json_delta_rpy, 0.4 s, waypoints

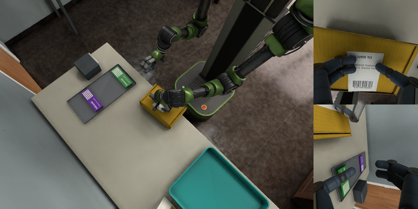R 553 -186 968, 94 9 -31, 31 3 95, 40, tips 0 -29 130, 12 28 130, -12 28 130. L 593 -3 872, 4 -3 -100, 21 -98 4, 39, tips 0 29 129, 12 -27 130, -12 -27 130. Base. Camera 865 247 1943, -23 -23 -94, -74 67 2

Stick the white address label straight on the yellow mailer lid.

{"right": {"position": {"x": 0.7, "y": -0.3, "z": -0.4}, "thumb": {"thumb_x": 0.0, "thumb_y": 0.2, "thumb_z": 0.0}, "index": {"index_x": 0.0, "index_y": 0.7, "index_z": 0.0}, "middle": {"middle_x": 0.0, "middle_y": 0.1, "middle_z": -0.1}}, "left": {"position": {"x": 10.7, "y": 7.7, "z": -2.7}, "rotation": {"roll": 0.0, "pitch": 0.1, "yaw": -3.1}, "grip": 0.32, "thumb": {"thumb_x": 0.0, "thumb_y": 1.5, "thumb_z": 0.6}, "index": {"index_x": 0.0, "index_y": -0.7, "index_z": 1.3}, "middle": {"middle_x": 0.0, "middle_y": -0.8, "middle_z": 0.7}}, "base": {"forward": 0.1, "left": 0.0, "turn_left": 0.0}}
